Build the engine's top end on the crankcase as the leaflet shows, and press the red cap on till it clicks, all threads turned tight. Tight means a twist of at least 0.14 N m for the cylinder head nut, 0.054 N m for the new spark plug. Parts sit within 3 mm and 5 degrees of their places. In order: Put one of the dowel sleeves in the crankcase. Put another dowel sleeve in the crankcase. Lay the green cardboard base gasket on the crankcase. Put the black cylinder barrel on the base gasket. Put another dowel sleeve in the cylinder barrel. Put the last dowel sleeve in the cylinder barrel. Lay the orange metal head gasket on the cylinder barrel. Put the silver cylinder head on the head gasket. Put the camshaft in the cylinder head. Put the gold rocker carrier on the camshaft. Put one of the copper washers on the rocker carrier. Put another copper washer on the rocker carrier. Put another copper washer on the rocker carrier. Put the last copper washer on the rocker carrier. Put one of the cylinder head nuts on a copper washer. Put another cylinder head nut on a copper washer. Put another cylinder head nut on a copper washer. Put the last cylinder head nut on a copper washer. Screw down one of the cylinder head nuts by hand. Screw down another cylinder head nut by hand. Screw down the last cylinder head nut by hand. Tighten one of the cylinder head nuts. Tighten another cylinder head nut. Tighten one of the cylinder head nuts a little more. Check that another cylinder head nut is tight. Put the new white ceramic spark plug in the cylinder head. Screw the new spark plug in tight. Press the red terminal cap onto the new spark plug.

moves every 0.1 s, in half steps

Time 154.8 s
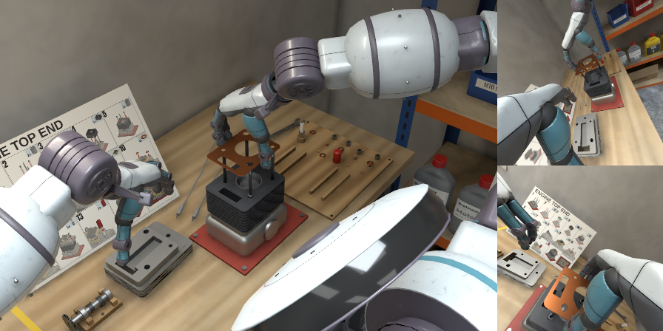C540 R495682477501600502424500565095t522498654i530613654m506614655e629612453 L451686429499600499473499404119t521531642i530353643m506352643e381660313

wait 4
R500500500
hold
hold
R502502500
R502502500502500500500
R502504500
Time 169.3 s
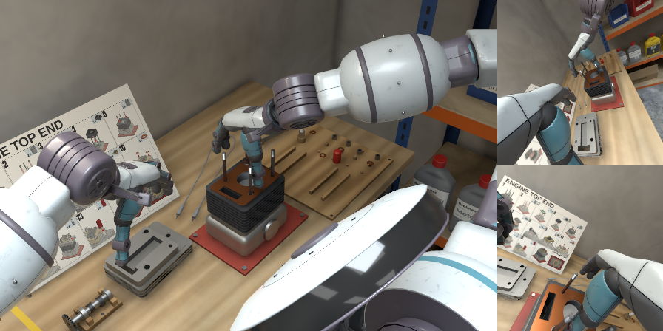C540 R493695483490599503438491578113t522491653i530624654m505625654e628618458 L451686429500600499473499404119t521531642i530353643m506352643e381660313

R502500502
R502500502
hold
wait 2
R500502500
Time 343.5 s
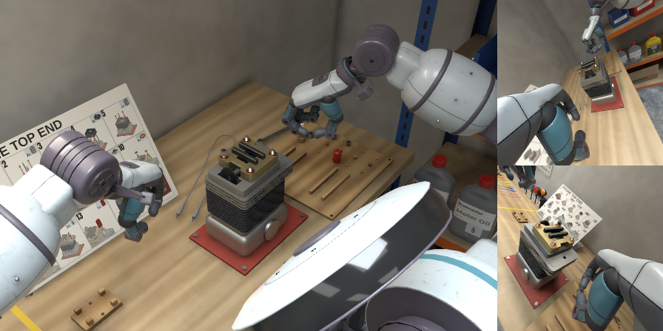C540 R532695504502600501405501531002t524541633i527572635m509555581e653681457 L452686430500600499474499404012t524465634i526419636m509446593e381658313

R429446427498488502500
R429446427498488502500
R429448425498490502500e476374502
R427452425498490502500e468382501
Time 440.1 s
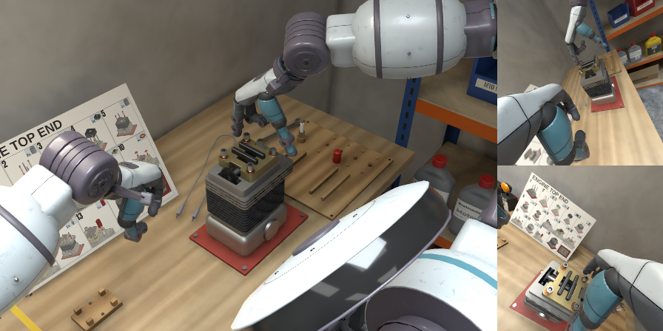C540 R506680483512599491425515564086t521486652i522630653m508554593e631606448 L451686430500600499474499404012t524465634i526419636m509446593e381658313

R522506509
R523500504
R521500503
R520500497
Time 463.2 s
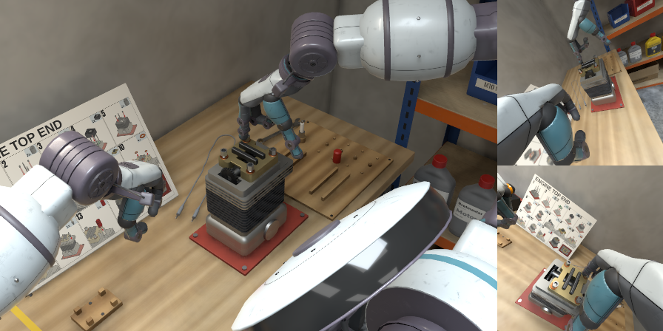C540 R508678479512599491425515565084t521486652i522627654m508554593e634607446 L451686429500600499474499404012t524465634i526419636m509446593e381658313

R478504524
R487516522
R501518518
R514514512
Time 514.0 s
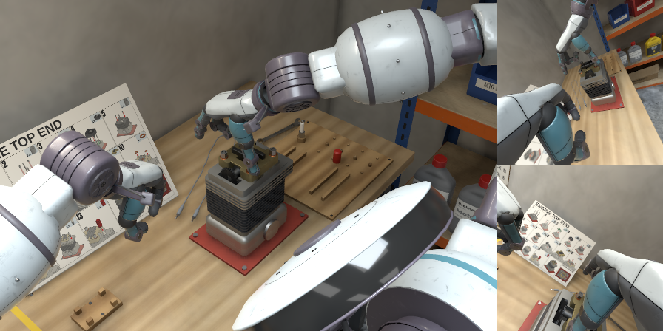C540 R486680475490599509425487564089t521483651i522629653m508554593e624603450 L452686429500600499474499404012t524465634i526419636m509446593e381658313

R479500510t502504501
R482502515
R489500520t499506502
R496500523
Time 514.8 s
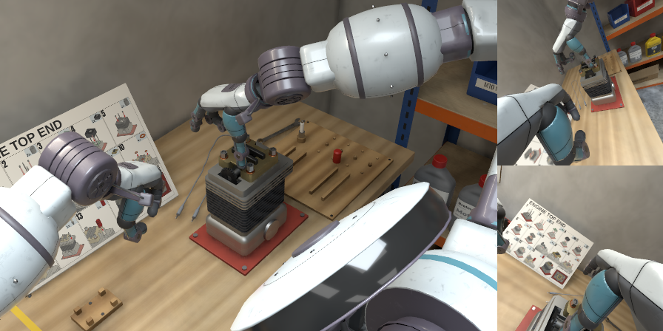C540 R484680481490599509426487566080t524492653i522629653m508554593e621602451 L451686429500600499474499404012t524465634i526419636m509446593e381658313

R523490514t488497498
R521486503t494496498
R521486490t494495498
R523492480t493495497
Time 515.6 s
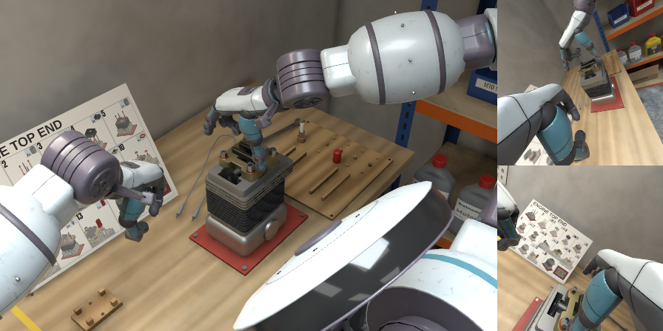C540 R490680476490599509425487565085t521486652i522629653m508554593e629607450 L452686430500600499474499404012t524465634i526419636m509446593e381658313

R476508490
R477502494
R479500495
R478498502t502503501
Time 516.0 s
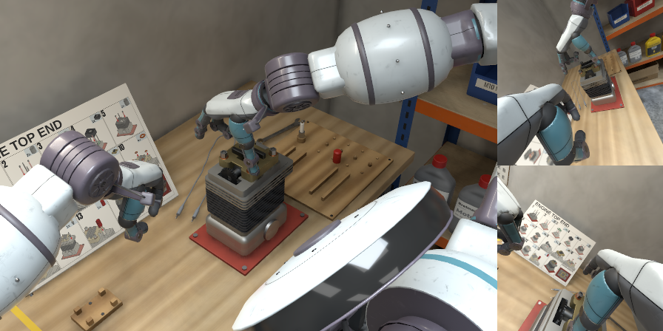C540 R486680475490599509425487565088t521483651i522629653m508554593e624603450 L452686429500600499474499404012t524465634i526419636m509446593e381658313

R479500508
R482500515t501505502
R487500520t500506502
R496500523
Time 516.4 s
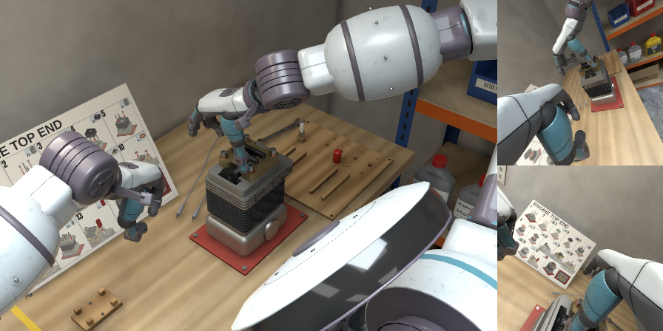C540 R483680478491599509425487565085t525486652i522629653m508554593e620601451 L451686429500600499474499404012t524465634i526419636m509446593e381658313

R504500524t497505501
R511500520t495502500
R515498518t492500499
R519494515t493497498
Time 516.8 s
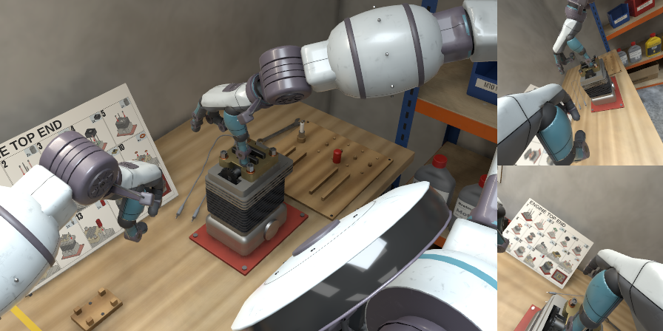C540 R484680482490599509425487565079t522492653i522629653m508554593e622603452 L451686430500600499474499404012t524465634i526419636m509446593e381658313

R520488509t495495498
R520484499t497495498
R519486491t497496498
R523494482t497498499
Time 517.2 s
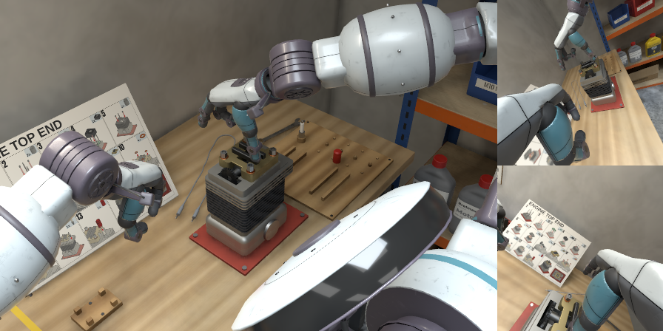C540 R488678481490599509425487565085t518487651i522629653m508554593e626605451 L451686429500600499474499404012t524465634i526419636m509446593e381658313

R524502474t502499501
R514512475t503500501
R499518482
R484516487
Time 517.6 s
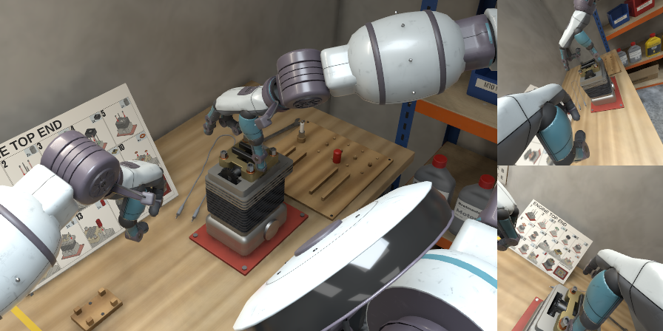C540 R491680476490599509425487565085t521487652i522629653m508554593e630607450 L452686429500600499474499404012t524465634i526419636m509446593e381658313

R476508490
R475502494
R477500498
R480500501
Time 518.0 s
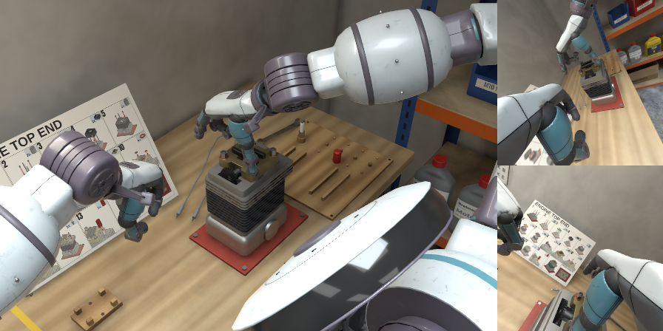C540 R486680475491599509425487565088t522483651i522629653m508554593e624603450 L452686429500600499474499404012t524465634i526419636m509446593e381658313

R481500507
R482500515t500505501
R487500520t499505502
R496500523t498506501
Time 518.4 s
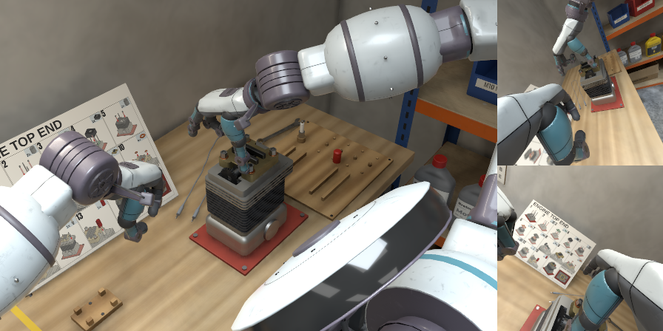C540 R483681478491599509425487565086t525485652i522629653m508554593e620601451 L451686429500600499474499404012t524465634i526419636m509446593e381658313

R504500524t496505501
R512500522t494504500
R517498517t492501500
R519492515t491498499
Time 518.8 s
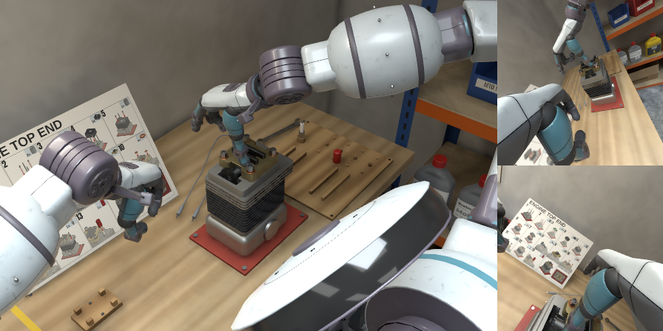C540 R485680482490599509425487565079t522492653i522629653m508554593e622603452 L451686430500600499474499404012t524465634i526419636m509446593e381658313

R520488509t495496498
R520486499t496494498
R521486490t497495498
R523494480t500497499
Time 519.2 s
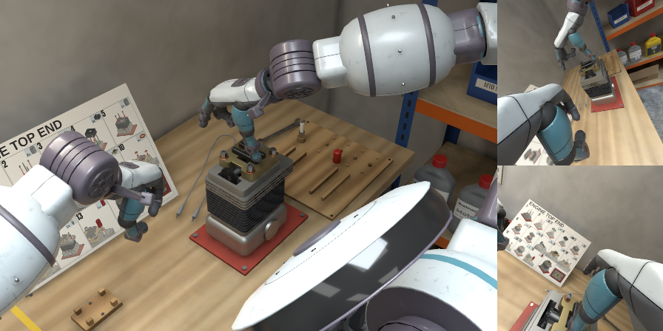C540 R489677481490599509425487565085t518487651i522629653m508554593e627606451 L451686430500600499474499404012t524465634i526419636m509446593e381658313

R522504474t503499500e524506488
R512514476t501500500
R499516482t502500500
R486514488t501500500
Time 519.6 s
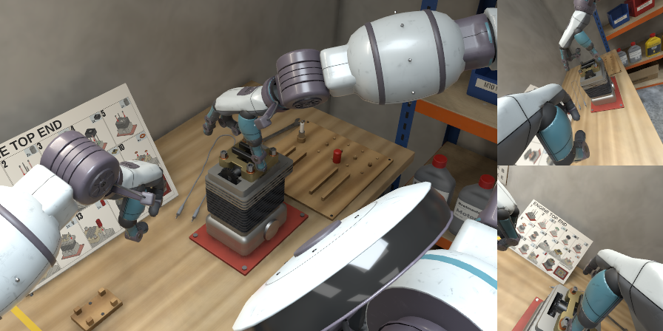C540 R490680476490599509425487565085t521487651i522629653m508554593e629606449 L452686429500600499474499404012t524465634i526419636m509446593e381658313

R478508491
R475502494
R477500496
R478500502t502503501
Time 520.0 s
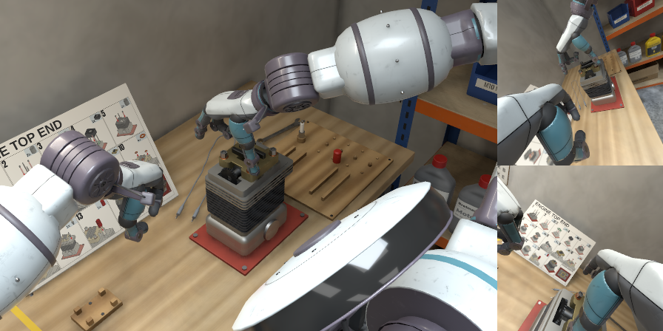C540 R486681475491599509425487565089t521483650i522629653m508554593e624603450 L452686429500600499474499404012t524465634i526419636m509446593e381658313

R479500508t502504502
R482500515t501505502
R487500520t500506502
R496500523t498507502
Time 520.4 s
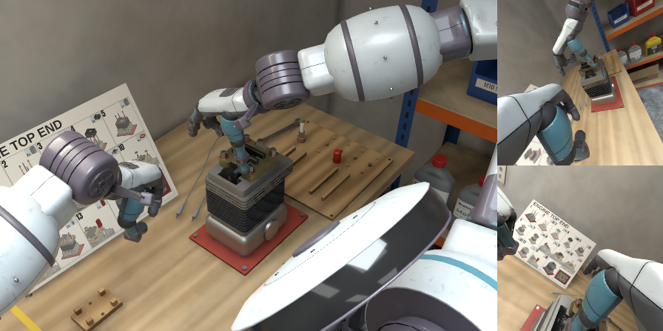C540 R483681478491599509425487565086t525486652i522629653m508554593e620601451 L451686429500600499474499404012t524465634i526419636m509446593e381658313

R504500522t496505501
R511500520t494503500
R515498518t492500499
R519494515t493498498
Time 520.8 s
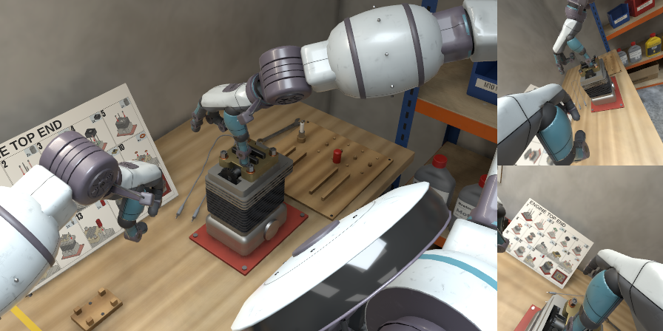C540 R484680482490599509425487565079t521493653i522629653m508554593e621603451 L451686430500600499474499404012t524465634i526419636m509446593e381658313

R520488509t496495498
R520484501t500495499
R519486491t499497500
R523494482t498497499
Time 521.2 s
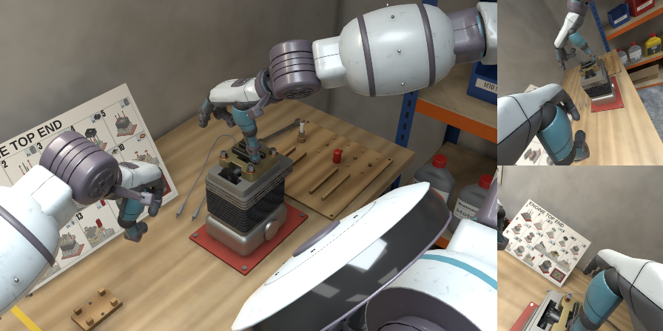C540 R488678481490599509425487565085t520487652i522629653m508554593e626605450 L451686429500600499474499404012t524465634i526419636m509446593e381658313

R524502476t501499500
R517504481
hold
hold
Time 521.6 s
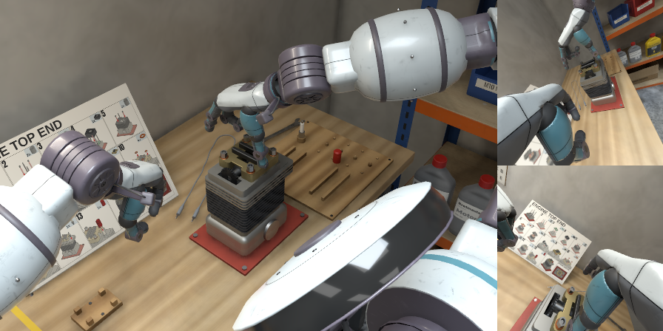C540 R491678478490599509425487565086t521486652i522629653m508554593e630607449 L452686430500600499474499404012t524465634i526419636m509446593e381658313

hold
hold
hold
hold
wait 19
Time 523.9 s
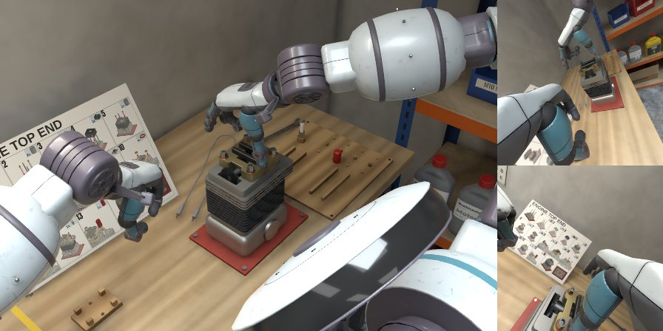C540 R491678478490599509425487565086t521486652i522629653m508554593e630607449 L451686430500600499474499404012t524465634i526419636m509446593e381658313

R497508494
R494516489
R486514488
R480506489
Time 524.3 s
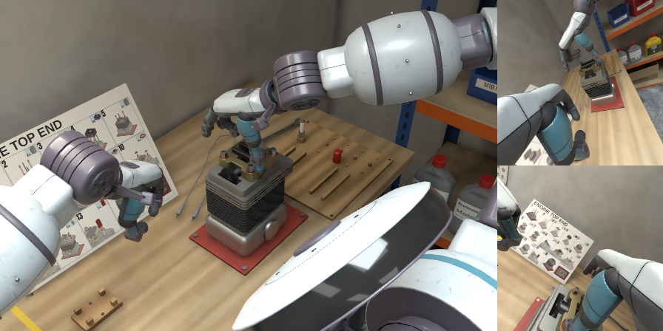C540 R489680476490599509425487565086t521486652i522629653m508554593e628606450 L452686430500600499474499404012t524465634i526419636m509446593e381658313

R477502494
R477500496
R478500502t500502501
R481500509t500503501
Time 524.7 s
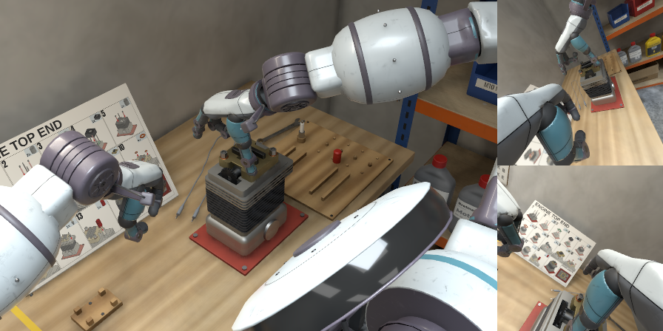C540 R485680475491599509425487565090t522482650i522629653m508554593e623602450 L452686429500600499474499404012t524465634i526419636m509446593e381658313

R484502515
R489500520t500507502
R496500523t498508503
R502502524t495508502
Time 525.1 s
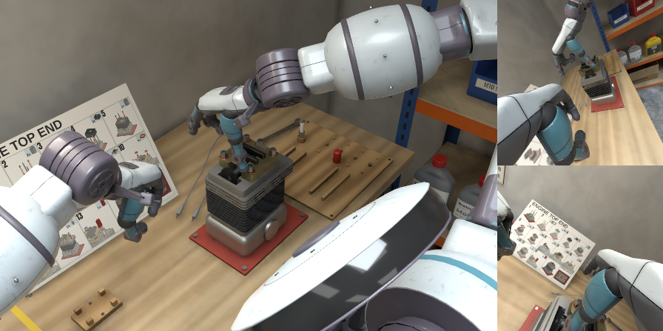C540 R483680478491599509425487565086t526485652i522629653m508554593e620601451 L451686429500600499474499404012t524465634i526419636m509446593e381658313

R510502523
R517500519t490506501
R521496519t487504500
R522490513t486499499
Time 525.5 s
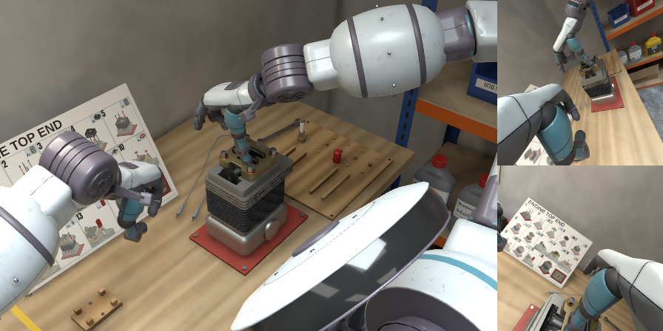C540 R486680482490599509426487565079t520492653i522629653m508554593e623603451 L451686430500600499474499404012t524465634i526419636m509446593e381658313

R520486501t493497498
R521486490t494495498
R523494482t493493497
R524502474t503495499
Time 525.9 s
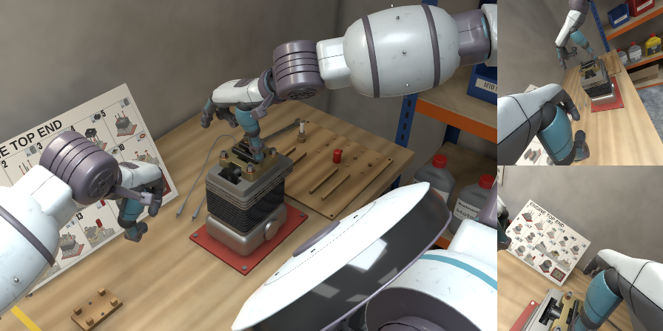C540 R490678480490599509425487565084t516488652i522629653m508554593e628606450 L451686429500600499474499404012t524465634i526419636m509446593e381658313

R514514475t505497500
R499518482
R484514487
R476508490
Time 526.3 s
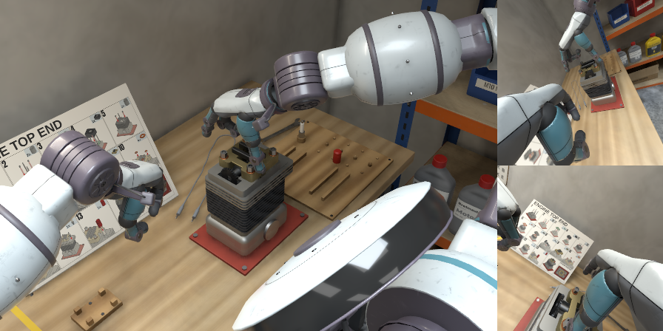C540 R489680476490599509425487565086t521486652i522629653m508554593e628606450 L452686430500600499474499404012t524465634i526419636m509446593e381658313

R477502494
R479500497t501501500
R480500501
R479500508
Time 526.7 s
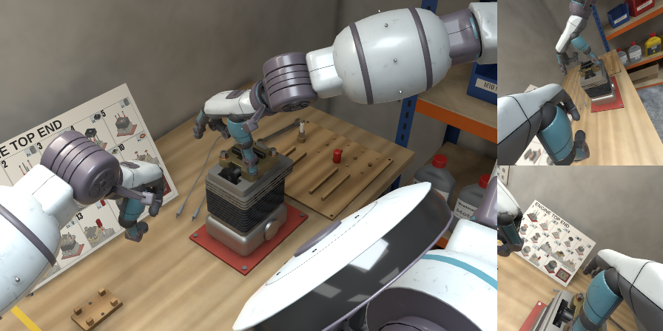C540 R485680475491599509425487565089t522482650i522629653m508554593e623602450 L452686429499600499474499404012t524465634i526419636m509446593e381658313

R482500515t501506502
R487500520t499506502
R496500523t497506502
R504502524
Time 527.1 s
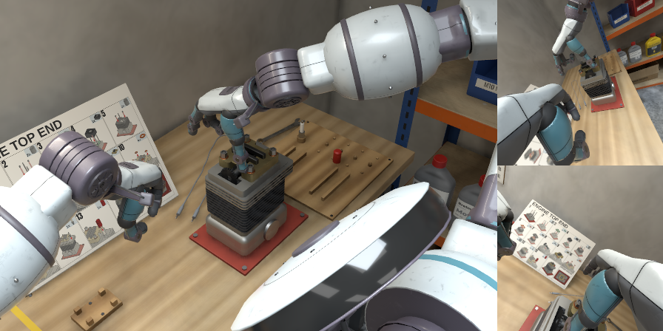C540 R483680479491599509425487565086t528486652i522629653m508554593e620601451 L451686429500600499474499404012t524465634i526419636m509446593e381658313

R512502522t493504501
R515500520t489505500
R519494519t485503500
R523490514t486499498
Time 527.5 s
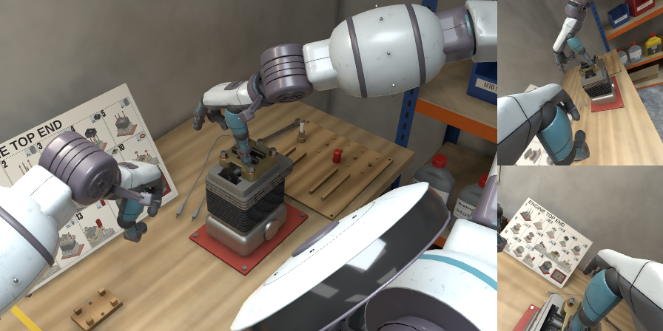C540 R486680482490599509426487565080t520491653i522629653m508554593e622603451 L451686430500600499474499404012t524465634i526419636m509446593e381658313

R523486502t495496498
R521486490t496495498
R523494480t494494498
R524502474t502496499
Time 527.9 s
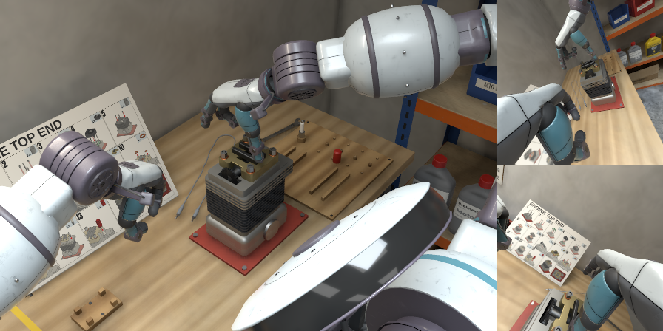C540 R490678480490599509425487565085t517487651i522629653m508554593e628606450 L451686429500600499474499404012t524465634i526419636m509446593e381658313

R514514475t504499500
R499518482
R486516486
R476508490
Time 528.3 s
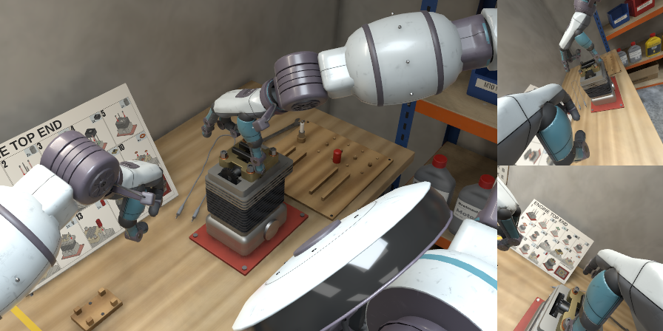C540 R489681476490599509425487565085t521486651i522629653m508554593e629606450 L452686430500600499474499404012t524465634i526419636m509446593e381658313

R475500494
R477498498
R480500503
R481502509t500503501
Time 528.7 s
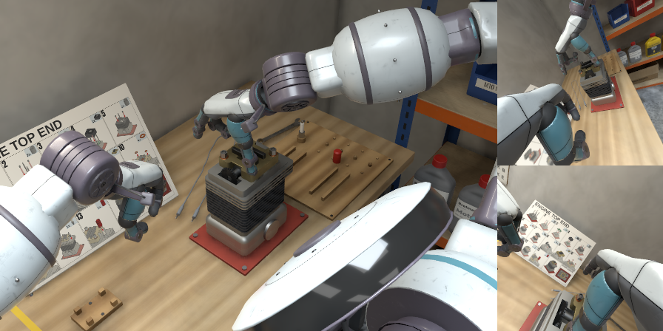C540 R485680475491599509425487565089t522482650i522629653m508554593e623603450 L452686429500600499474499404012t524465634i526419636m509446593e381658313

R484502515t500505502
R487500518500500502500t499506502
R496500523t498508502
R504502524t496508502
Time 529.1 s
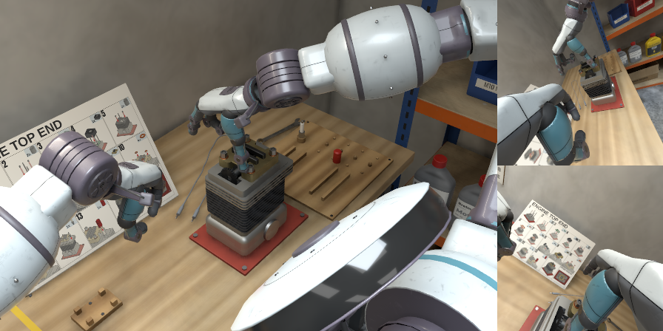C540 R483680479490599508426487565086t528485652i522629653m508554593e620602451 L451686429500600499474499404012t524465634i526419636m509446593e381658313

R510502523t494506501
R515502520t490505500
R519496519t487503499
R520490513t490499498
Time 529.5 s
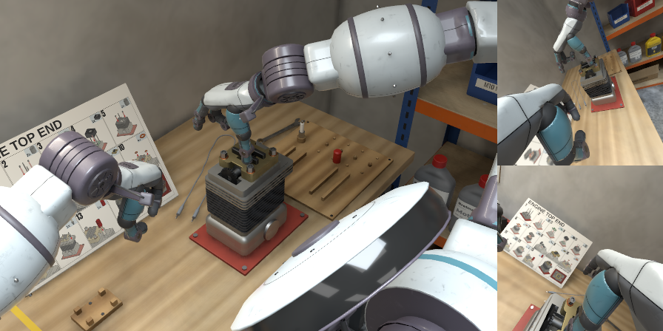C540 R486680482490599509426487565080t520492652i522629653m508554593e623604452 L451686430500600499474499404012t524465634i526419636m509446593e381658313

R520484501
R521486490t496497499
R525494480
R524504474t502496500e527506489
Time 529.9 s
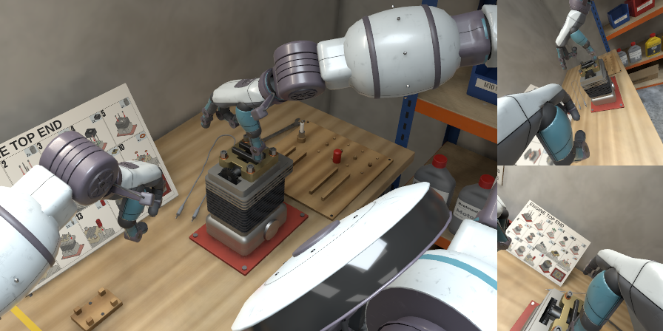C540 R490678480489599509425486565082t518490651i522629653m508554593e628607450 L451686429500600499474499404012t524465634i526419636m509446593e381658313

R514514475
R499518482t503498501
R484514487
R476506492
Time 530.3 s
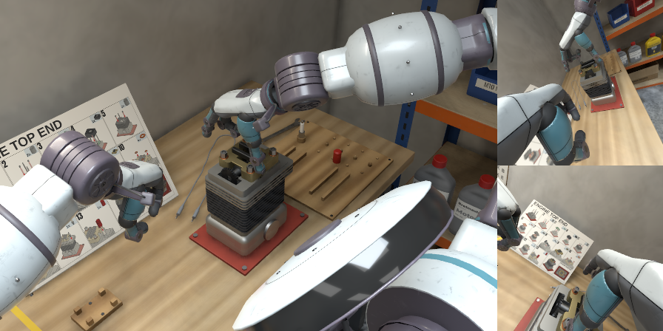C540 R489680476490599509425486565085t521486652i522629653m508554593e629606450 L452686430500600499474499404012t524465634i526419636m509446593e381658313

R475502494t501500500
R477500496
R478500502
R479500508
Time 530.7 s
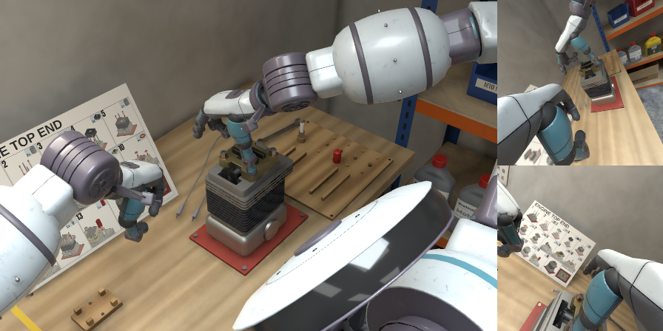C540 R485680475490599509425487565089t522482651i522629653m508554593e623602450 L452686429500600499474499404012t524465634i526419636m509446593e381658313

R484502515t501505502
R489502520t499505502
R498500523t498506502
R504500522t496506501
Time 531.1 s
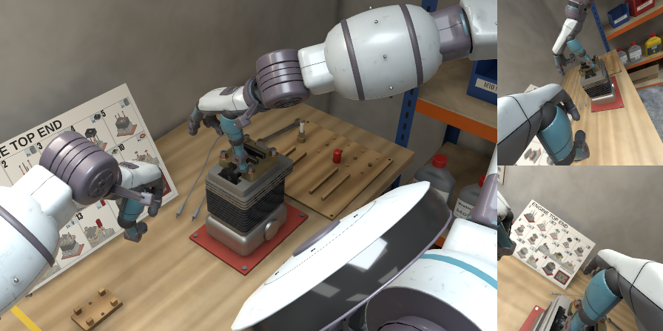C540 R483680479490599508426487565086t528486652i522629653m508554593e620601451 L451686429500600499474499404012t524465634i526419636m509446593e381658313

R511500520t494504501
R515500520t490504501
R519496519t487502500
R523492514t486499498
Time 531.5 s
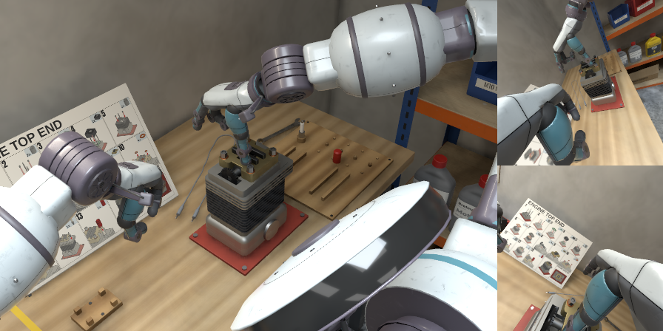C540 R485680482490599509426487566080t520491653i522629653m508554593e623603451 L451686430500600499474499404012t524465634i526419636m509446593e381658313

R523486502t493496498
R521486490t497496498
R523494480t495494498
R524502476t501496499
